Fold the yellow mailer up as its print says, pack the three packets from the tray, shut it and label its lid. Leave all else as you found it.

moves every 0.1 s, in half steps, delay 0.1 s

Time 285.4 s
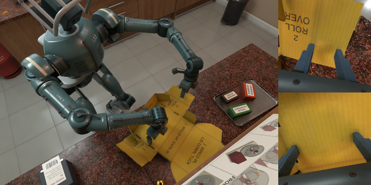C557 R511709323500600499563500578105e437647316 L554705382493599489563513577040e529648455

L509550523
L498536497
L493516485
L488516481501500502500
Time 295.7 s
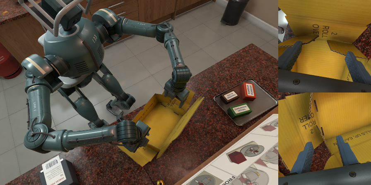C557 R493678305523595519558470576041e407638295 L534692362498600502572503431084e525641435

R439500425511500491500
R442518428512498488490e431516486
R453546439513498487500
R469568458517500485503
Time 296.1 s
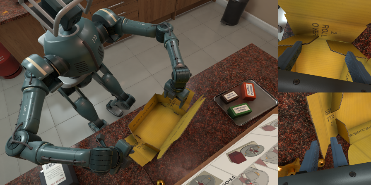C557 R479677289531591527554459573020e391641292 L534692361498600501573502432084e525641435

R495580491518500484500
R518576517518498487510
R536552539509498492500
R542526549503500498513 L498526501504498502494
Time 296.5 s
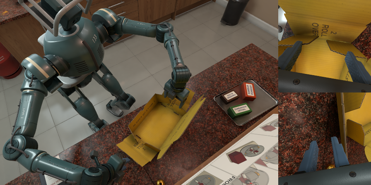C557 R477692286541583539548444568031e385651292 L534692361498600501573502432084e525640435

R542494549e524494501 L497528499504496502500
R541474548500500500511 L496530498504496502486
R535472542 L498528497502494503500
R531484535500500500503 L498526497502494503488
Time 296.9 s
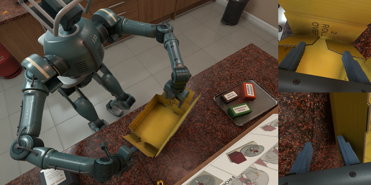C557 R485692296542582540547443567050e390651292 L534693361498600501574502433068e525641434

R528494530 L498530497501492502500
R525496529500500500503 L498530497503492501500
R524500528 L499528498503494501500
R523502526
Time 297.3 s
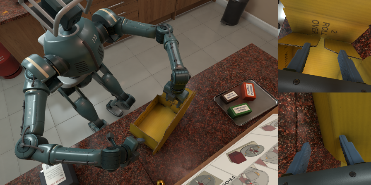C557 R491690304542582540547443567056e396650293 L534693360499600501578501437054e525641433

R517504516
hold
R504502500
hold
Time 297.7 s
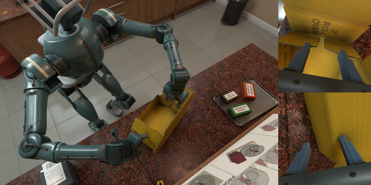C557 R494690307542582540547443567055e397651293 L534693360499600501578501438054e525641433

R507502503500500500497
R523504519493500493500
R540508534483502484503e506498501
R542518533473504483500e510492501
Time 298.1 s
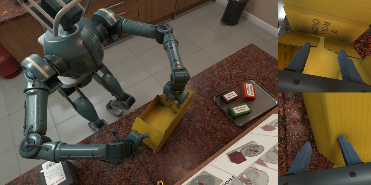C557 R495690308543582538546444569052e398651293 L534693360499600501578501438054e525641433

R536528525468504487500
R526534512465506493500
R515536502464510499492
R508536498463512504500
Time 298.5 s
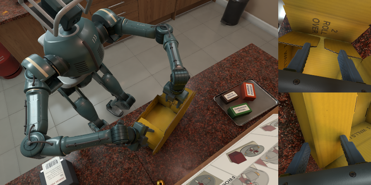C557 R502694313552584518544456579058e400649294 L534693359499600500578501438054e525642433

R503536493465514508480
R501538494468514508500
R497538495469514507490
R488540491472516512490
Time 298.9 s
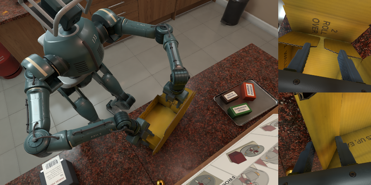C557 R502699312549586488553481582038e405646295 L534693359499600500578501438054e525642433

R481536484476516515490
R484522486485510509487
hold
hold
